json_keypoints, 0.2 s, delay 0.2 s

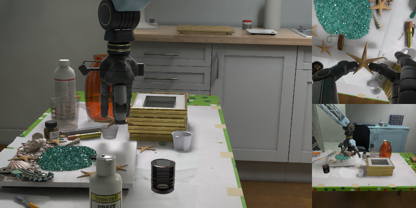R 820 121 106, 1 0 -100, 84 -54 0, 26, tips 0 -27 158, 30 94 176, 0 22 160, -30 94 177. Camera -233 929 471, 72 -65 -23, -66 -75 2
{"arm": {"points": [819.1, 120.3, 226.3, 800.5, 132.8, 106.2, 839.1, 108.2, 106.4], "thumb": [0.0, -26.9, 158.4], "index": [30.3, 94.2, 175.9], "middle": [0.0, 22.2, 160.2], "ring": [-30.3, 94.4, 176.7]}}

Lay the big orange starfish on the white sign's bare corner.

{"arm": {"points": [818.6, 125.0, 167.1, 806.7, 134.2, 47.1, 833.0, 117.5, 47.2], "thumb": [0.0, -20.3, 155.5], "index": [30.3, 94.3, 175.8], "middle": [0.0, 11.3, 155.1], "ring": [-30.3, 94.3, 176.8]}}
